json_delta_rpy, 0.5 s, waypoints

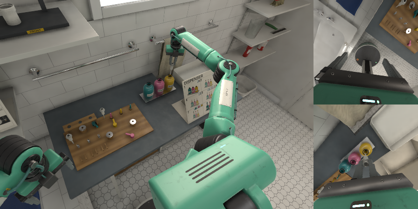R 516 -779 251, 0 1 -100, -81 -58 0, 18. L 454 121 371, 0 0 -100, 0 -100 0, 110. Base. Camera 149 98 957, 29 -56 -78, -84 -54 8

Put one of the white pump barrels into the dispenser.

{"right": {"position": {"x": 1.0, "y": -0.8, "z": -41.3}, "rotation": {"roll": 0.0, "pitch": 0.0, "yaw": -0.1}, "grip": 0.11}, "left": {"position": {"x": -0.2, "y": -0.2, "z": 0.0}}, "base": {"forward": -0.1, "left": 0.0, "turn_left": 0.0}}
